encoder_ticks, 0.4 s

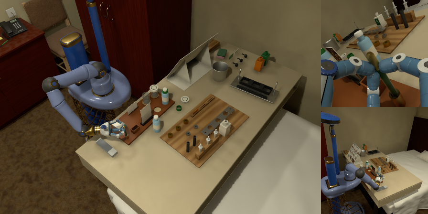R joints 94 67 41 115 50 59 -6, 439 -149 983, 70 72 -3, 36 -39 -85, 5, tips 0 -8 132, 14 7 132, -7 2 132. Torso joints 580. Base. Camera 1343 -759 2332, -47 48 -74, 75 66 -5
3119,2813,2517,3361,2618,2723,1975,5,0,-8,132,14,7,132,-7,2,132,580,0,0,2048

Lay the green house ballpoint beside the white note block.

3119,2812,2517,3361,2618,2723,1975,33,0,-25,134,22,13,133,-23,13,133,580,0,0,2048
